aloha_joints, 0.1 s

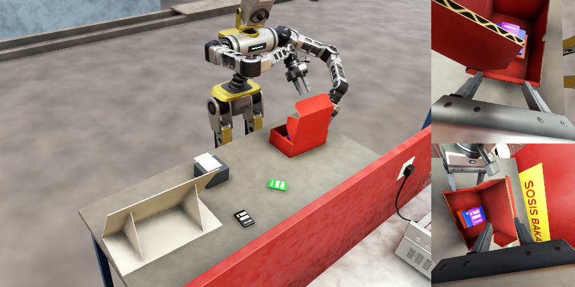R joints 97 6 -90 114 55 -96 16, 414 62 294, 67 8 -74, 74 -3 67, 46. L joints 59 54 -75 94 99 -63 -62, 443 186 92, -1 -51 -86, -100 3 0, 85. Torso joints 467. Base. Camera 1462 -1205 1117, -66 47 -59, 56 83 3
[1.024, 0.951, -1.314, 1.634, 1.722, -1.104, -1.087, 0.77, 1.694, 0.107, -1.575, 1.994, 0.958, -1.670, 0.287, 0.42, 0.467, 0.000, 0.000, 0.000]

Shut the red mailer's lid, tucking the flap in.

[1.016, 0.942, -1.325, 1.627, 1.702, -1.092, -1.084, 0.77, 1.703, 0.117, -1.530, 1.893, 1.053, -1.649, 0.181, 0.45, 0.466, 0.000, 0.000, 0.000]
